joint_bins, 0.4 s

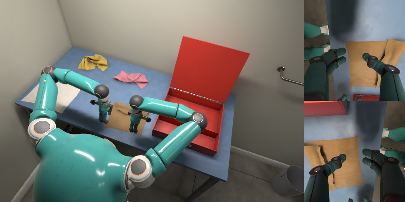R joints 113 59 -77 128 -80 85 92, 363 -92 77, 0 0 -100, -100 -2 0, 37, tips 0 -28 146, 12 26 147, -12 27 146. L joints 107 59 -68 130 -82 90 98, 355 93 78, -1 -1 -100, 100 4 -1, 37, tips 0 28 146, 12 -27 146, -12 -27 147. Torso joints 416. Base. Camera -148 -302 1053, 59 16 -79, 35 -94 7

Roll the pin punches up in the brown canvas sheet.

115 124 121 119 116 123 114 75 128 128 128 128 128 128 128 128 128 119 117 119 122 115 122 150 75 128 128 128 128 128 128 128 128 128 128 128 128 128
